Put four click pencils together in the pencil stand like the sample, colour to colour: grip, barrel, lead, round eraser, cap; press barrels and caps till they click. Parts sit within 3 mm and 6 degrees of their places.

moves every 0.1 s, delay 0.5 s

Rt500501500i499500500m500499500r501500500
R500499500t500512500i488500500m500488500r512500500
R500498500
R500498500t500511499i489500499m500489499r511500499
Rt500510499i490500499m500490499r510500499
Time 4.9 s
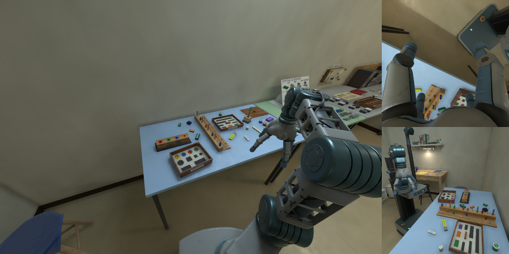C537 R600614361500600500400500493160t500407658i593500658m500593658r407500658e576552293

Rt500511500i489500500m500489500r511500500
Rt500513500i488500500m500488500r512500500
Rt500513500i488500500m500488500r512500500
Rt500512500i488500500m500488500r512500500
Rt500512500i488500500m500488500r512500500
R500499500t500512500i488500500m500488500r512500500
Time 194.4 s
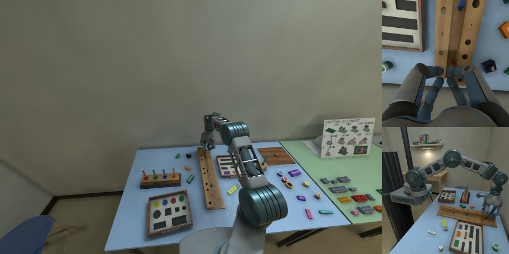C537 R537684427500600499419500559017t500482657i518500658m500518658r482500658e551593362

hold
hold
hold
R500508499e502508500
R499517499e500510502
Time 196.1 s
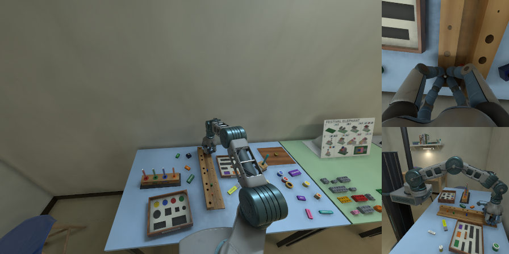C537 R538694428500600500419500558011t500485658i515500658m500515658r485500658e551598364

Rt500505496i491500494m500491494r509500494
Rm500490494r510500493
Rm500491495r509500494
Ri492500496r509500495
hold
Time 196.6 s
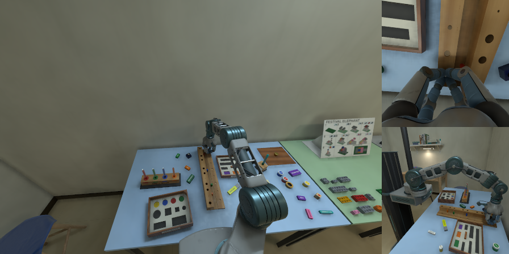C537 R538694428500600500419500558003t500489659i511500659m500511659r489500660e551598364

hold
R499489499
R496477496
R486468487
R477466478
R469469471
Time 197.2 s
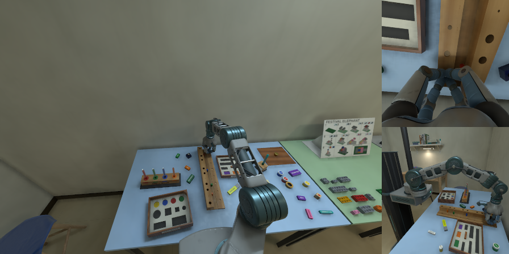C537 R538694428500600500419500558002t500489657i511500657m500511658r490500658e551598364

R466474468
R464478466
R463480466
R463481466
R463481466
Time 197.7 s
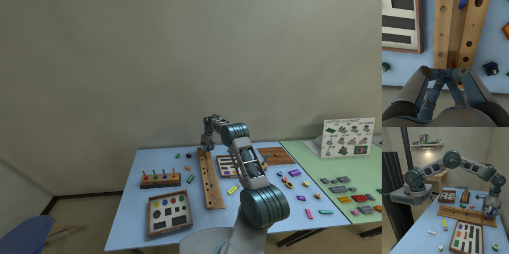C537 R531681422500600501419500558002t500489657i511500657m500511658r490500658e548586356

R463480465
R463480465e490489479
R463481466
R464481466
R463481466
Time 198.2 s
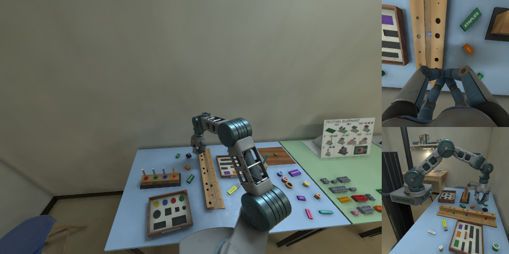C537 R512670404500600501419500558002t500489657i511500657m500511658r490500658e542574344

R463481466
R466483468
R471486473
R479493480
R487500487
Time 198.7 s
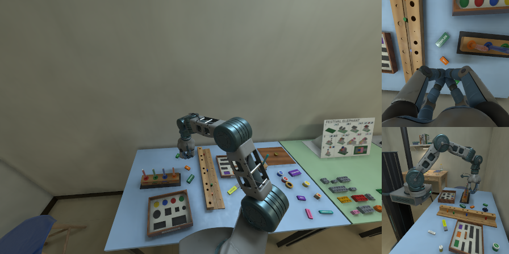C537 R492659385500600501419500558002t500489657i511500657m500511658r490500658e536568333

R494502494
hold
hold
hold
hold
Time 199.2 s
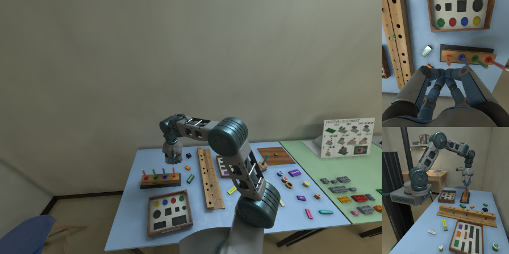C537 R478653371500600500419500558002t500489657i511500657m500511658r490500658e530565328

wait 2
R500507500
R500513500
R500516500
R500515501
R500511501
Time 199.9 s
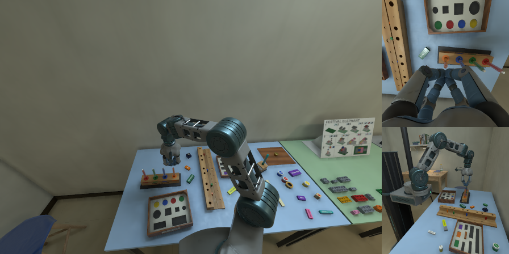C537 R477653370500600500419500558002t500489657i511500657m500511658r490500658e530565328

R500507500
R500504500
R500503500
R500502500
R500502500
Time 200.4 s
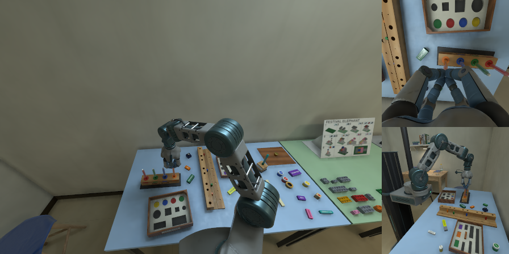C537 R476660371500600500419500558002t500489657i511500657m500511658r490500658e528567329

hold
hold
hold
R500503500
R499506500
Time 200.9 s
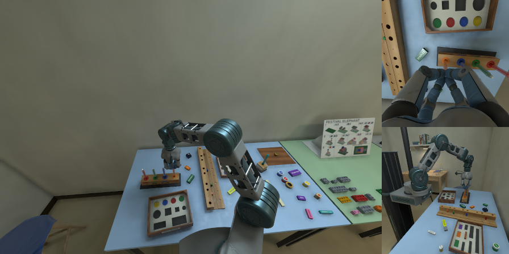C537 R476662371500600500419500558002t500489657i511500657m500511658r490500658e528567330

R499505500
hold
hold
hold
Rt500503499i494500497m500493497r507500497
Rt500501500i498500499m500498499r502500499
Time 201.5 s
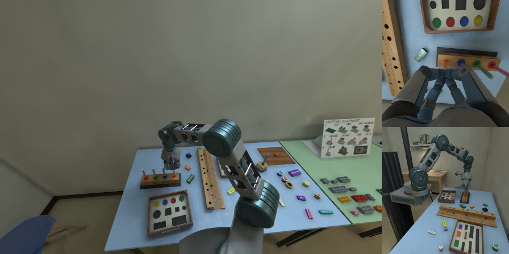C537 R476664371500600500419500558002t500489657i511500657m500511658r490500658e527568330

Rt500499500i501500500m500501500r499500500
Rt500497500i503500500m500503500r497500500
Rt500495500i505500500m500505500r495500500
Rt500490499i509500499m500510499r490500499
Rt500493500i507500500m500508500r492500500
Rm500505500
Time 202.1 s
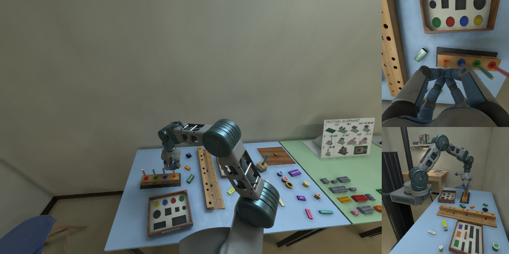C537 R476664371500600500419500558004t500489658i512500658m500512658r489500658e527568330

R500499500r498500500
R500493500
R500485500
R500481500
R500482500
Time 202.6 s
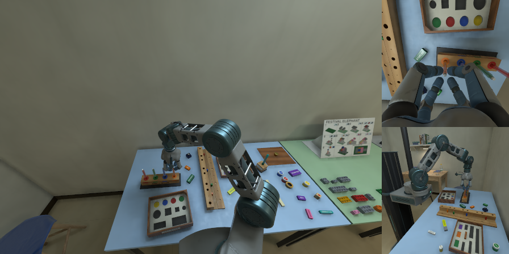C537 R476664371500600500419500558022t500479657i520500657m500521658r480500658e527568330

R501489500
hold
R500500500
hold
Rt500501500
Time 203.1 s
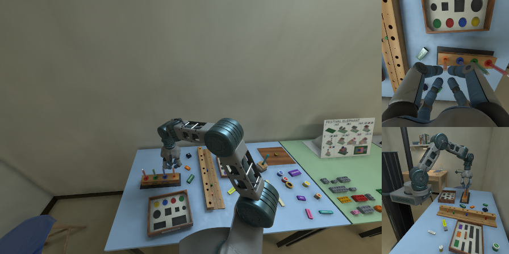C537 R476657371500600500419500558022t500479657i520500658m500521658r479500658e529566329

Rt500509500i501500502m500500502r500500502
Rt500526497i500500505m500502506r500500504
Rt500542488i502500508m500503509r498500508
Rt500540485i504500508m500504508r496500508
Rt500527486i506500506m500503504r494500506
Rt500513491i503500503m500498500r497500503
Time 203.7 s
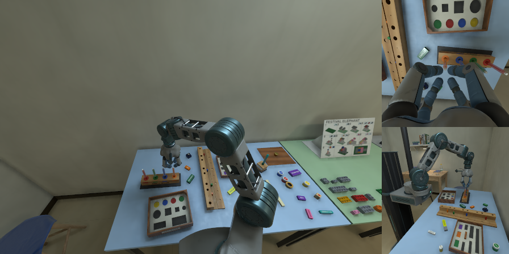C537 R476656371500600500419500558022t500480657i520500658m500521658r479500658e529566329

Rt500507494i495500499m500496499r505500499
Rt500505495i493500496m500491497r508500496
Rt500496501i491500486m500490488r513500485
Rt500486506i497500470m500490469r503500471
Rt500485507i501500465m500492462r501500462
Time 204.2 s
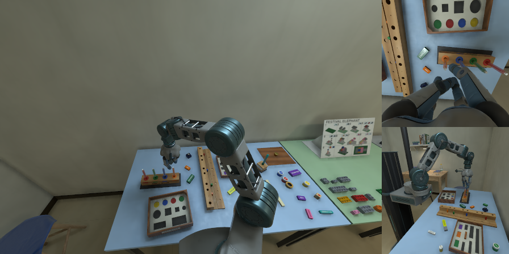C537 R476656371500600500419500558000t500520649i526500668m500531669r474500667e529566329

Rt500483508i504500471m500493465r494500472
Rt500489505i504500482m500495479r496500484
Rt500493503i502500491m500500490r496500495
Ri502500496m500501496r497500496
Rt500490501i501500497m500494503r499500496
